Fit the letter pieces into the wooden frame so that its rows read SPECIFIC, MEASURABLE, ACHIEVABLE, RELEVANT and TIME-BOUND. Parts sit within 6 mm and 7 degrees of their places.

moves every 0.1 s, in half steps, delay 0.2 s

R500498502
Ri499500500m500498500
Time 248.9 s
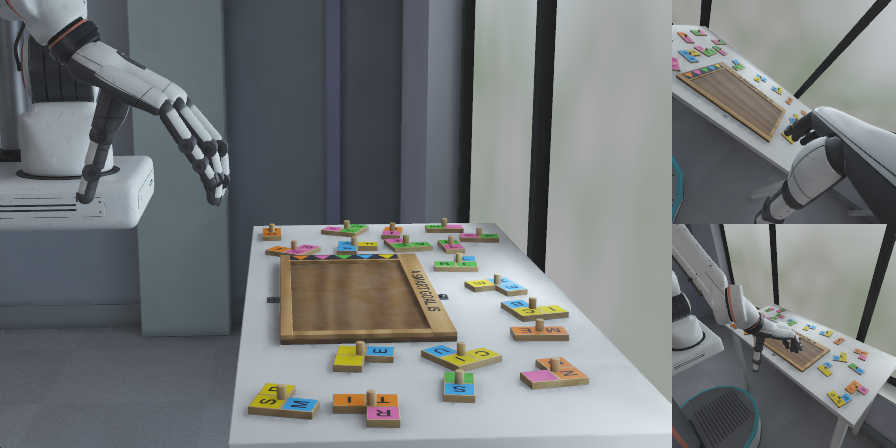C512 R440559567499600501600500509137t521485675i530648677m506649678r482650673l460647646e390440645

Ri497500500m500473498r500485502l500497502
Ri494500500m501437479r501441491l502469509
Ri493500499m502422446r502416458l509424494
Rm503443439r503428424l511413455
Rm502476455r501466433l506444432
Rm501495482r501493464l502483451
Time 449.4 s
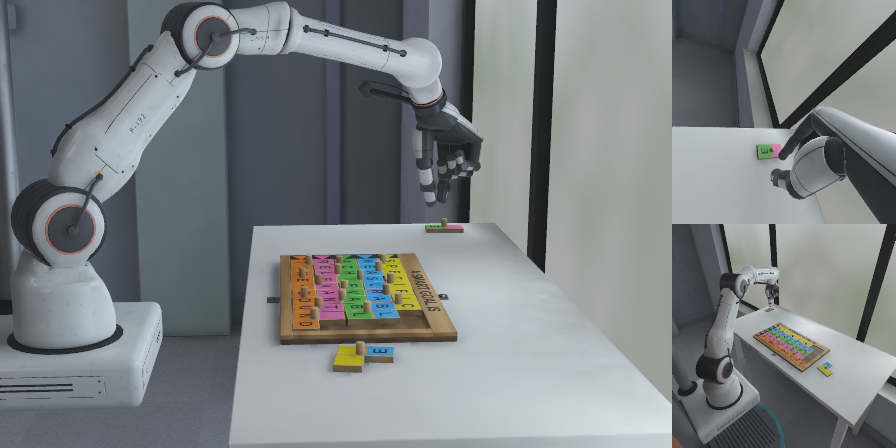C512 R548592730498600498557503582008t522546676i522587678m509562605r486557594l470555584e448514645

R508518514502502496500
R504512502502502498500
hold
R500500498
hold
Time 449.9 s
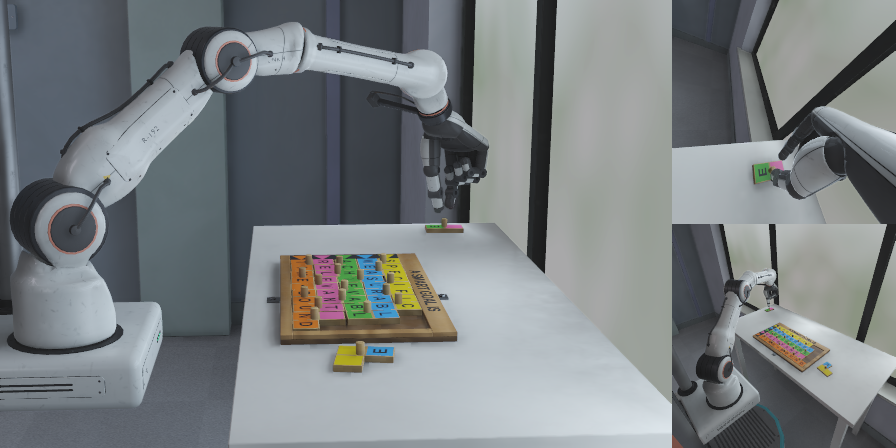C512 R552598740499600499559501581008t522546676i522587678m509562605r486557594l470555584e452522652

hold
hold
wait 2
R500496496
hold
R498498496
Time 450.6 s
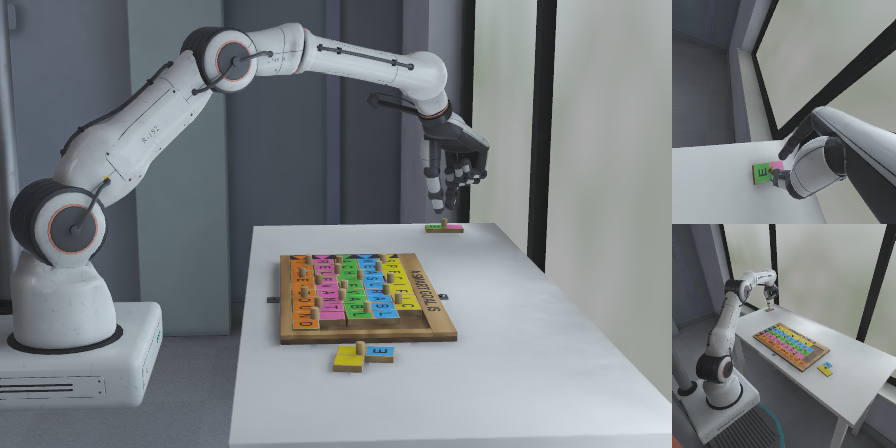C512 R553598740500600499559501581008t522546676i522587678m509562605r486557594l470555584e452522651

hold
hold
R498504498
R498514496
R498522496
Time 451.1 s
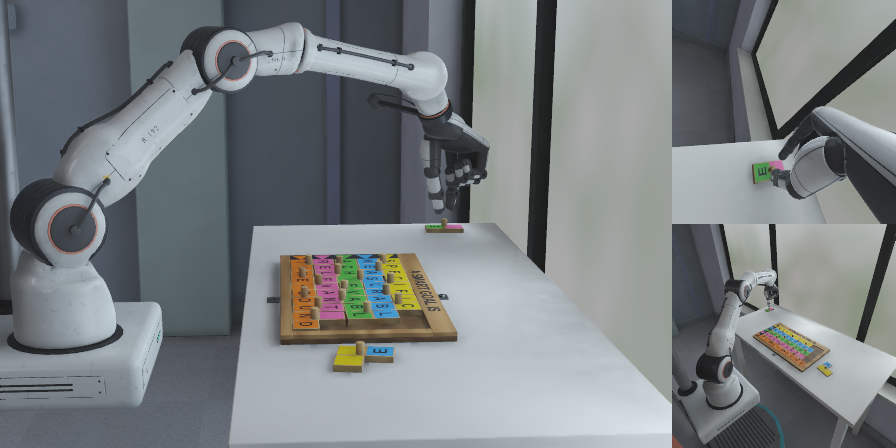C512 R553598739500600499559501581008t522546676i522587678m509562605r486557594l470555584e452521651

R500522498
R498518500
R498512498t499502500i500496500
R498504498t499504500i500494500
Rt500504500
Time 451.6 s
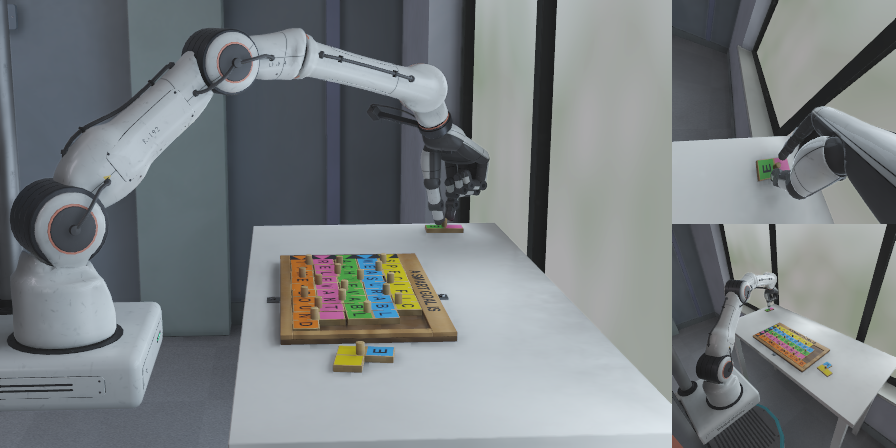C512 R553604739499600499559501581008t522546676i522587678m509562605r486557594l470555584e453522651

R498498498t500504500i501494500
Rt500504500i501494500
Rt500504500i501494500
Rt500502499i500497498
Rt501506498i501494497m500500496r500500497l501501497
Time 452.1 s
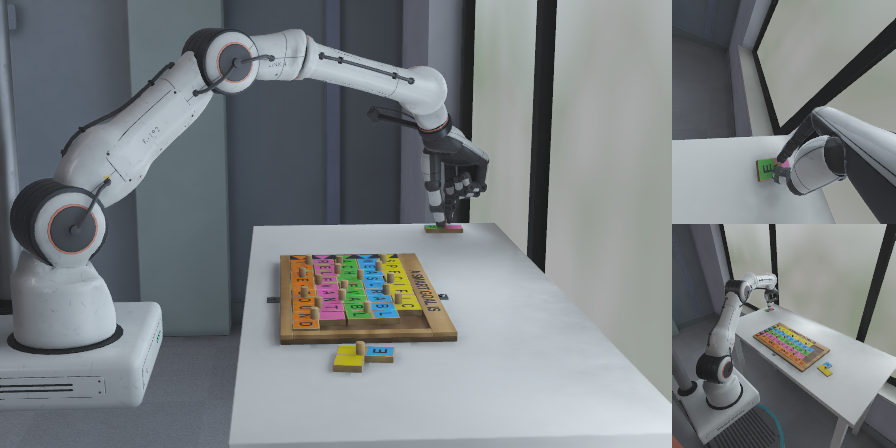C512 R553605739500600499559501581000t521551677i523580679m509562605r486557594l470555584e453522651

R498496498i501494497r500500496l501501496
R498486498t501507498i501493498m500500495r500500496
R498472498m500500495r500500496l501501496
R498456496r500500496
R496446490500504500500m500500496r500501496l500501497
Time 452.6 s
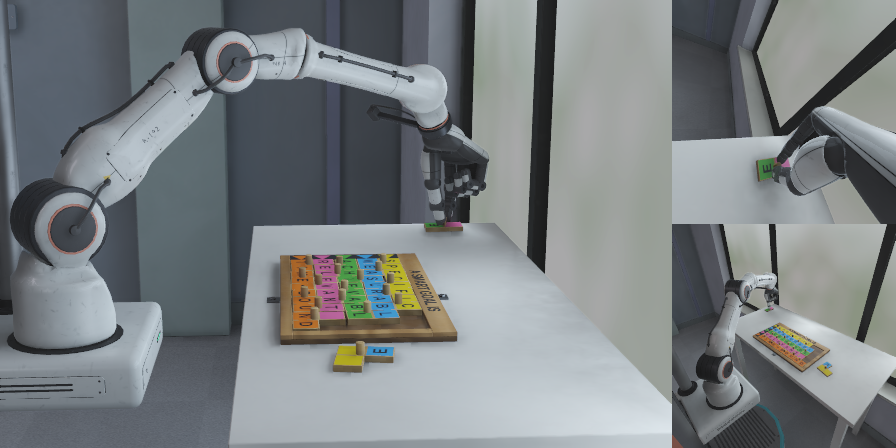C512 R552603739499600499559501581000t521551676i523579678m509562601r486557590l470556581e453522651

R490448472500514500500m500500496r500501496l500501497
R484456450500526500500
R476474424500542500500m500500496r499501497l500501497
R468488404500552500500
R466496398500556500500m500501497r499502498
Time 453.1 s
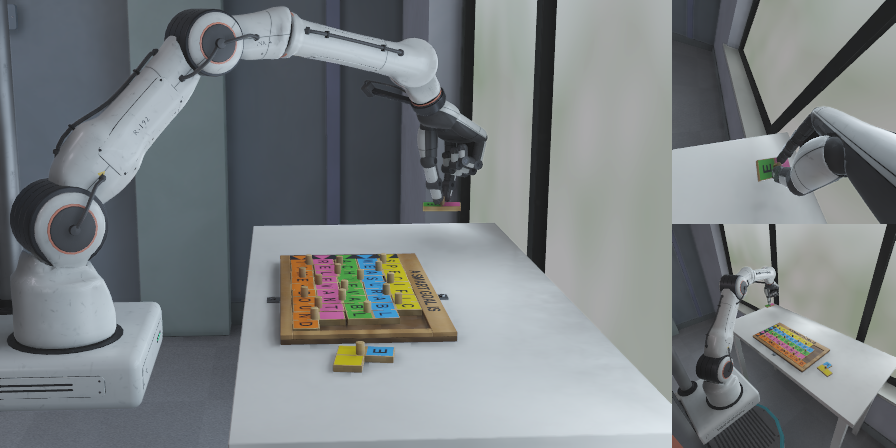C512 R550592731500600500570500571000t521551676i523579678m509562595r486558584l470558576e447515647

R466498394498558500500
R466500394496556500500
R466500390496560502500
R466500388496562502500
R462500380496566502500
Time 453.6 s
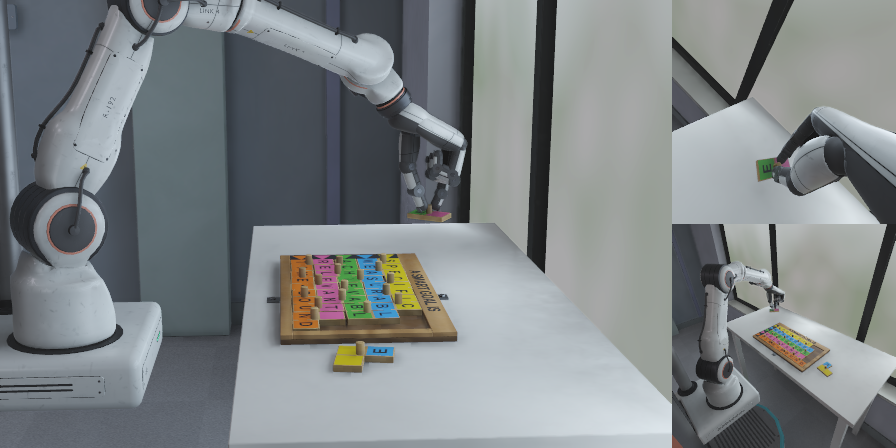C512 R541591703500600502597499526000t521551676i523579678m509563592r485560582l469559574e429499634

R460500374496568500500
R462500374494568502500
R462500376494568502500
R462500374496568502500
R462500376496568504500
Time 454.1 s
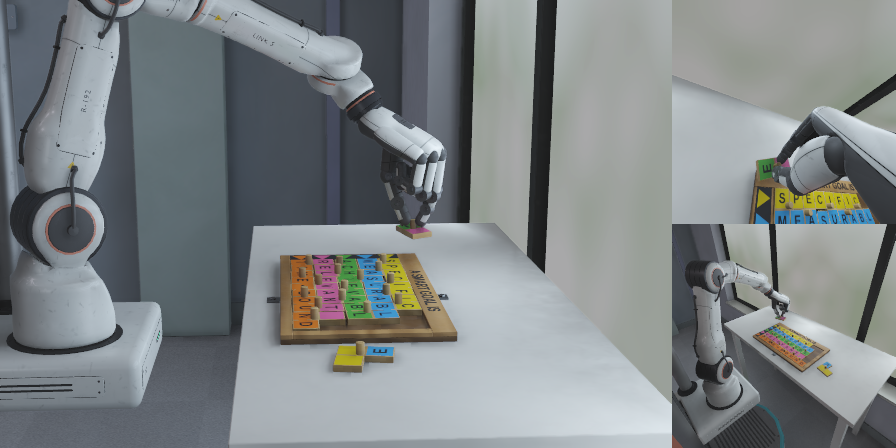C512 R531591671501600502593500464000t521551676i523579678m509563592r485560582l469559574e416493625

R462502376496568504500
R462500376496568504500
R460500374496570504500
R462500378496568504500
R462502376496568504500
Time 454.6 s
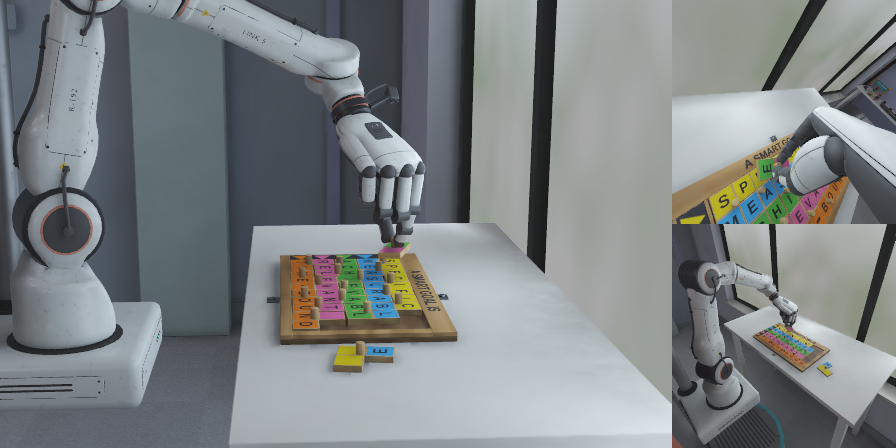C512 R521591637501600502553501415000t521551676i523579678m509563592r485560582l469559574e410491620

R462502376496568504500
R462500378496568504500
R460500376498570504500
R462502376498568502500
R466506388496562502500
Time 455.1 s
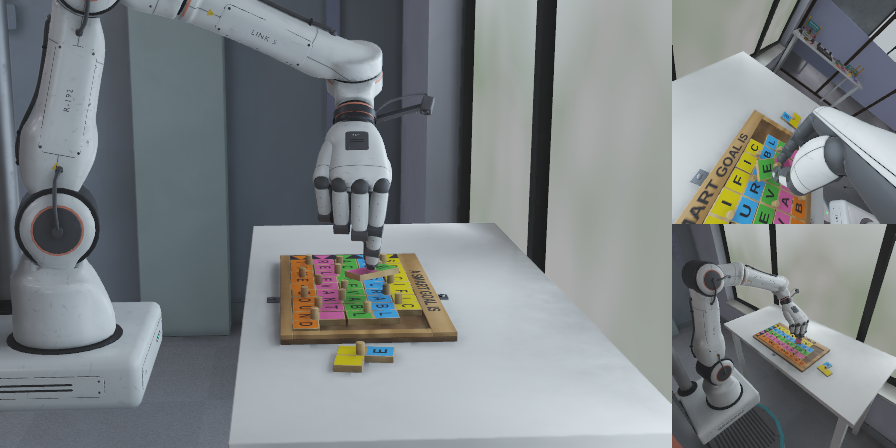C512 R511591604501600501492501400000t521551676i523579678m509563592r485560582l469559574e412491617

R472514408496552504500
R480518434498536504500
R486522462498522502500
R494522482498510502500
R498520494498504502500
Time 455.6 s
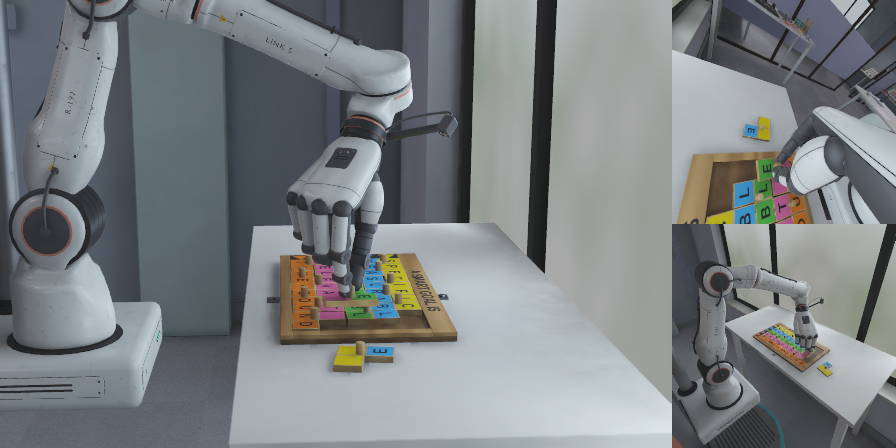C512 R503594580500600501448501415000t521551676i523579678m509563592r485560582l469559574e418493613

R500516498
R498510500
hold
hold
hold
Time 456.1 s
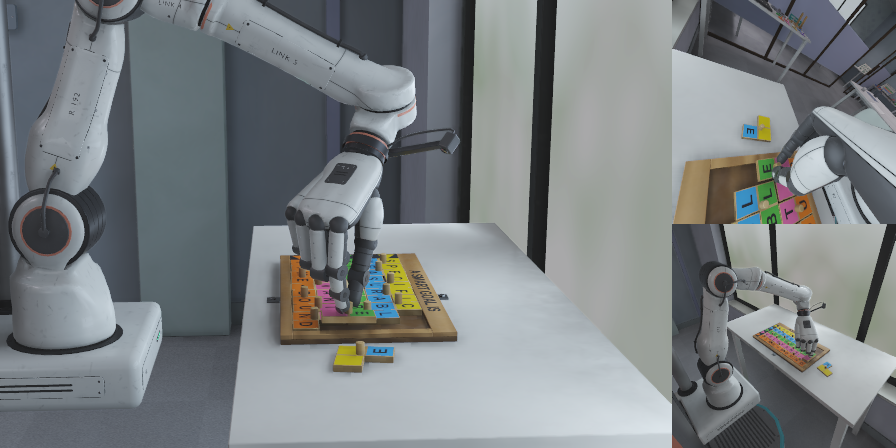C512 R503598579499600500445500416000t521551676i523579678m509563592r485560582l469559574e421494612

hold
R500500500
hold
R498500502
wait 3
R498500498502500498500
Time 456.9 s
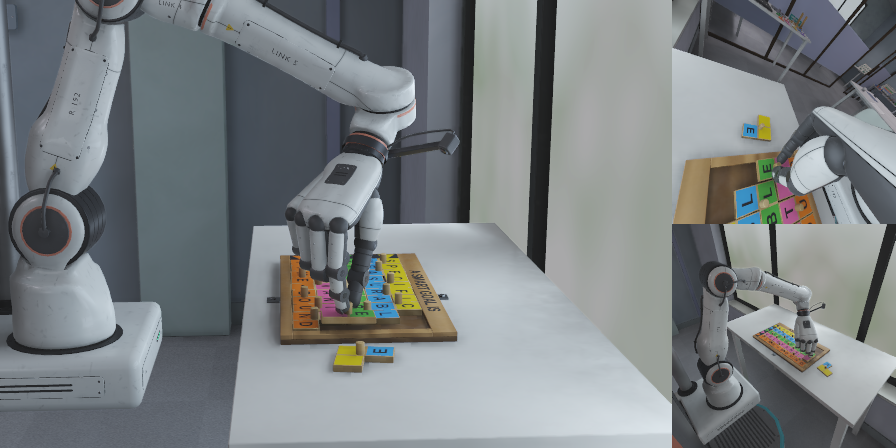C512 R503598579499600500445500416000t521551676i523579678m509563592r485560582l469559574e421494612

R498502496506500496500
R498506496506502496500
R496506498504502498500
R498506500
R496502502
R496502502
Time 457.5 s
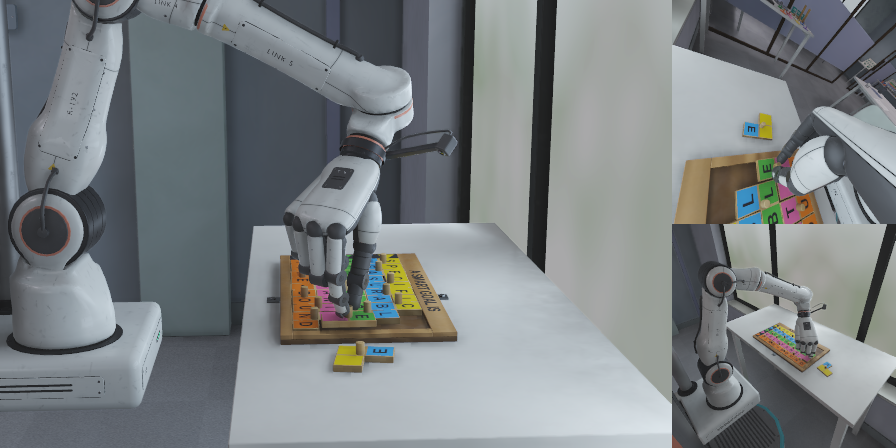C512 R502600579502600503445504417000t521551676i523579678m509563592r485560582l469559574e420493612

R496502502
R498504500
R500504498
R500506498
hold
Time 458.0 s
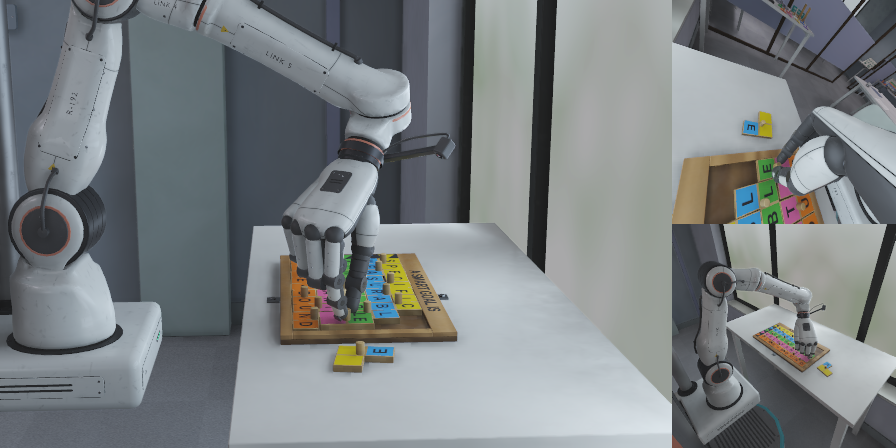C512 R502601579502600503445504417000t521551676i523579678m509563592r485560582l469559574e420493612

R498502500
hold
hold
Ri501495499
Rt500503499i500498499
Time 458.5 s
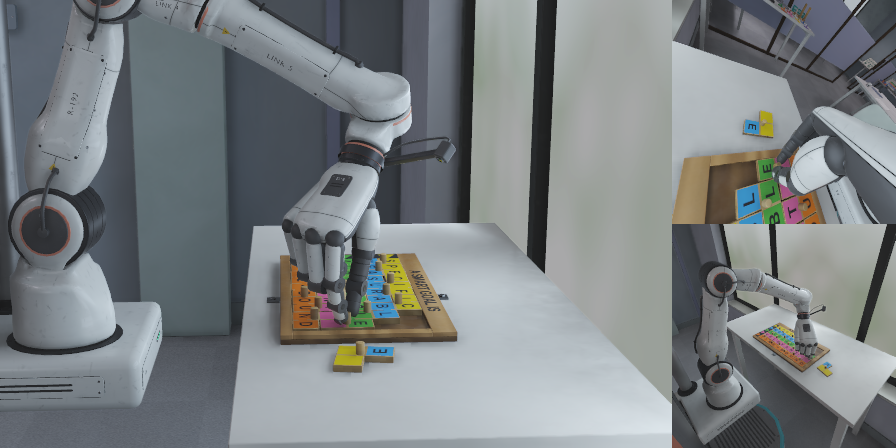C512 R502602579502600503445504417000t521551676i523579678m509563592r485560582l469559574e421493612

Rt500499500i500501500
hold
Rt500498500i500502500
Rt500498500i499502500
Rt500495500i499505500m500500501r500500501l500500501
Ri499507500m500499507r500500504l500500504
Rt500498500m500500506r500499505l500500505
Rm500501506r500499506l501497507
Ri500501500m500500503r500500505l501497504
R498492498m500500503r500500503l500500502
